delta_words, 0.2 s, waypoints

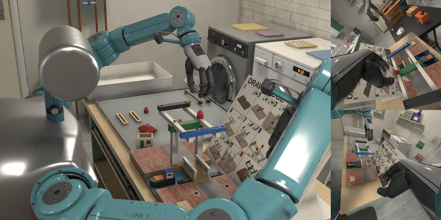R 217 381 710, -35 93 15, 40 0 92, 32, tips 15 23 124, 21 70 125, 4 70 125. L 99 424 1141, 0 100 0, -56 0 83, 30, tips 15 -25 124, 21 -69 125, 4 -69 125. Base. Camera 673, 0 39 92, 100 -1 0

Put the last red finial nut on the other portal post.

R right 0 close 1t500500500i500499500m500500500 L left 20 down 15 away 45 ccw 6 open 1t500500500i500500500m500500500
